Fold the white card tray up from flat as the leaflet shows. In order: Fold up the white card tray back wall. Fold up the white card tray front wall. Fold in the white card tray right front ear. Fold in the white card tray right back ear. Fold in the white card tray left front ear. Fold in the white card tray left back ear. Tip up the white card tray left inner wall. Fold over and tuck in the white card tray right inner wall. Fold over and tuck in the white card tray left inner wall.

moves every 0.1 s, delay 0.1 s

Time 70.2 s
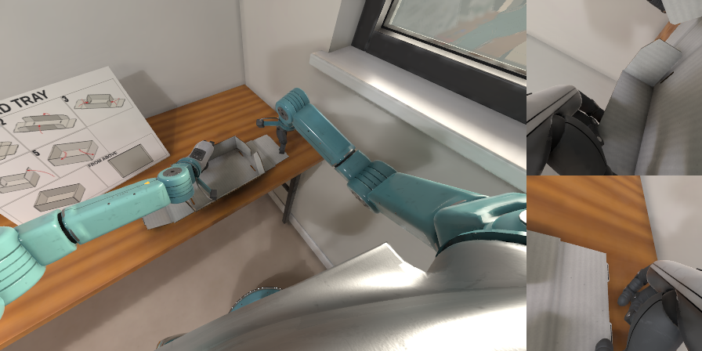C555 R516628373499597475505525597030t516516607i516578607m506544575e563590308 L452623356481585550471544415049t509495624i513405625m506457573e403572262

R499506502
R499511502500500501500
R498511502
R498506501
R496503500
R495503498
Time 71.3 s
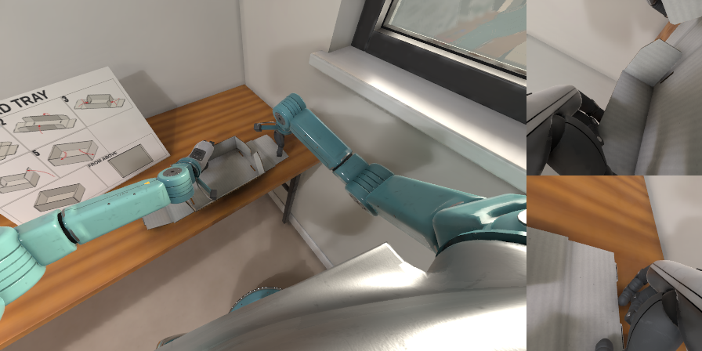C555 R513631372499597476505524597030t516516607i516578607m506544575e561591307 L452623356481584550471544415049t509495624i513405625m506457573e403572262

R497496500
R497492500
R496488500i501497499
R494485499
R491483497i501496499
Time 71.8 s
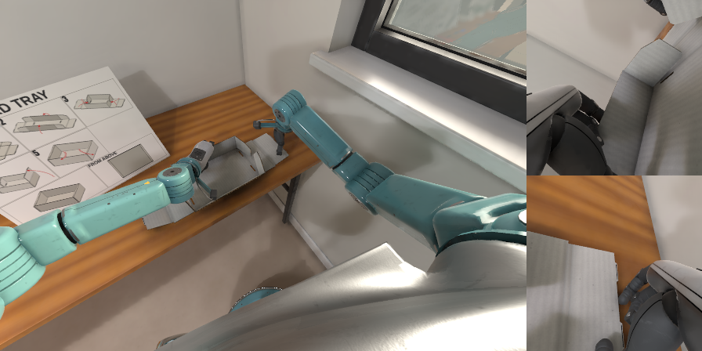C555 R513626371499597476505524597031t516516607i515580608m506544575e561590308 L452623356481585550471544415049t509495624i513405625m506457573e403572262

R488483495i501496499
R486485493i501495499
R486489492
R486493492i501495499
R488497493
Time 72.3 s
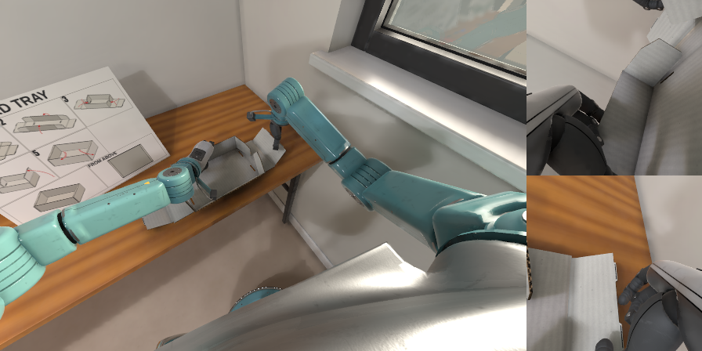C555 R509618369498597477505524597030t516516607i516579607m506544575e558589309 L452623356481584550471544415049t509495624i513406625m506457573e403572262

R490500494i501495500
R493502496
R497503499499498500500
R503500502499494500500i500498502
R510497506498490500500
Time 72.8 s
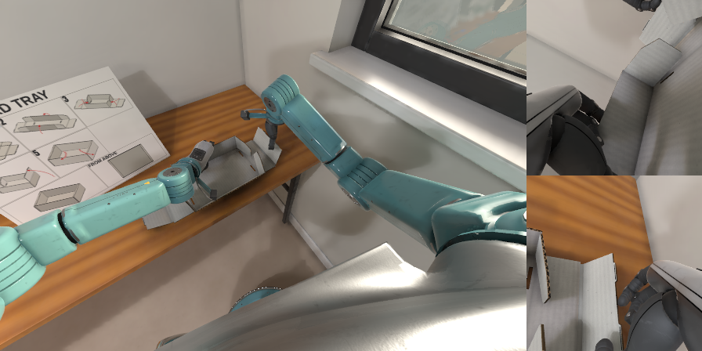C555 R506616367498597477504523597029t516516607i516576606m506544575e557589309 L452623356481585550471544415049t509495624i513406625m506457573e403572262

R515493511499487500500i500502501
R516493511500487500500i500503500
R510497508500492500500
R503500504
hold
